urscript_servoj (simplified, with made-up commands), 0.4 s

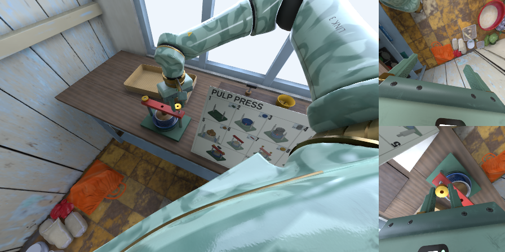R joints 115 34 -117 108 -106 82 -138, 471 -149 168, -1 0 -100, -8 100 0, 29. L joints 104 3 70 104 29 137 18, 326 554 330, 0 0 -100, 0 100 0, 110. Torso joints 277. Base. Head -28 58. Camera 153 -32 557, 47 -25 -85, -47 -88 0
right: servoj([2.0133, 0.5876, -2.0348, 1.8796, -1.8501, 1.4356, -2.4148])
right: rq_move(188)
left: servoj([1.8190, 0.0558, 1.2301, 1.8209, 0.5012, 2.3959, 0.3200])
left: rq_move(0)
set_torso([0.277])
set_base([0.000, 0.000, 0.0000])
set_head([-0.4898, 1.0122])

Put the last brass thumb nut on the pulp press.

right: servoj([1.9933, 0.5975, -2.0437, 1.9095, -1.8771, 1.4154, -2.3787])
right: rq_move(254)
left: servoj([1.8192, 0.0560, 1.2302, 1.8218, 0.5011, 2.3955, 0.3192])
set_base([0.000, 0.000, 0.0005])
set_head([-0.4872, 1.0116])
